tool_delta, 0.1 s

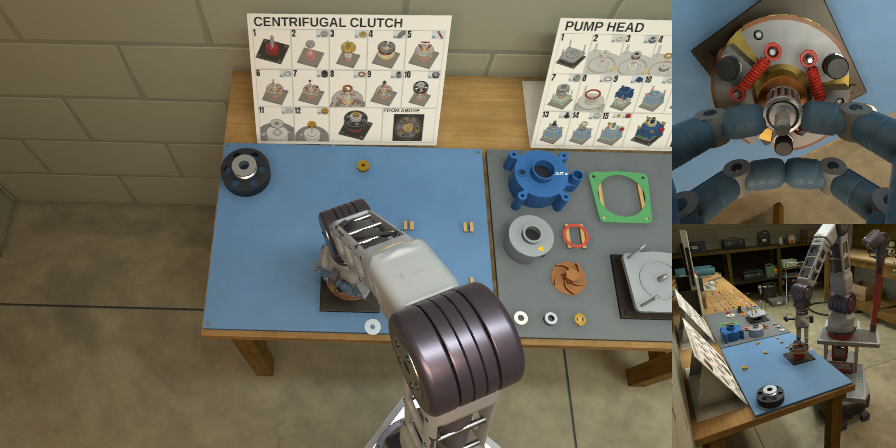R 19 1112 370, 0 100 -1, 85 0 -53, 16, tips 18 -16 130, 18 16 131, -18 7 127, -18 -6 127. Base. Camera 1199, 0 92 40, 100 0 0

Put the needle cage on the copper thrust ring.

R499501500500500500502t500499500i500501500m500501500r500499500
